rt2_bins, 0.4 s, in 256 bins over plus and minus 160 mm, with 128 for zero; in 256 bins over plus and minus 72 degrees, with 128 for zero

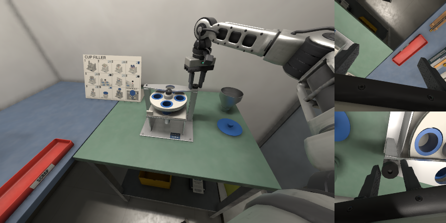R 505 -323 222, 0 1 -100, 10 99 1, 38. L 287 184 475, 0 0 -100, 0 100 0, 110. Base. Head -22 40. Camera 119 -31 459, 71 -28 -64, -37 -93 0

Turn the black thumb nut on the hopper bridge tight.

0 128 128 128 128 128 129 198 128 128 128 128 128 128 0 128 128 128 128 128
